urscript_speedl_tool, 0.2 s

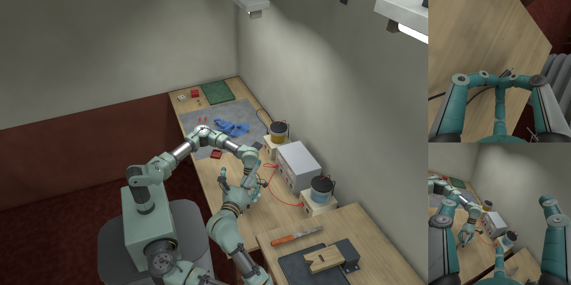R 48 801 707, 36 7 93, 93 1 -36, 142, tips 0 -82 147, 71 41 147, -71 41 147. L 75 1232 906, -8 85 -53, -13 -53 -84, 2, tips 0 6 130, 10 -3 133, -9 -4 132. Base. Camera 1285, -5 67 74, 100 8 0

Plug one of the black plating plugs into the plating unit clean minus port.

speedl(in_tool([0.000, 0.001, -0.001, 0.00, 0.00, 0.00]), a=5) # right
rq_move(0) # right
set_thumb([0.000, 0.000, 0.000]) # right
set_index([0.000, 0.000, 0.000]) # right
set_middle([0.000, 0.000, 0.000]) # right
speedl(in_tool([0.021, -0.017, -0.109, -0.04, 0.45, -0.72]), a=5) # left
rq_move(255) # left
set_thumb([0.000, 0.000, 0.000]) # left
set_index([0.000, 0.000, 0.000]) # left
set_middle([0.000, 0.000, 0.000]) # left
set_base([0.000, 0.000, 0.00])
